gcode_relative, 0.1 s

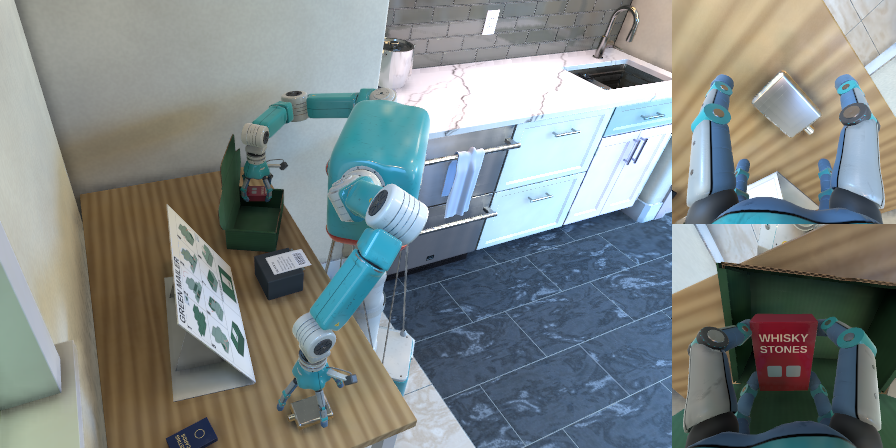R 398 10 906, 0 0 -100, 46 89 0, 78, tips 0 -46 123, 46 0 123, 0 45 123, -46 0 123. L 32 668 865, -1 -1 -100, -62 78 -1, 126, tips 0 73 123, 73 0 123, 0 -73 123, -73 0 123. Base. Camera -99 1305 1870, 13 -78 -62, -97 -22 7

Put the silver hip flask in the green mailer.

T1 G91 G1 X0.5 Y1.0 Z-1.9 A0.0 B0.0 C-1.0 S63.4
T1 M100 (ring) 1.0 0.0 -0.5
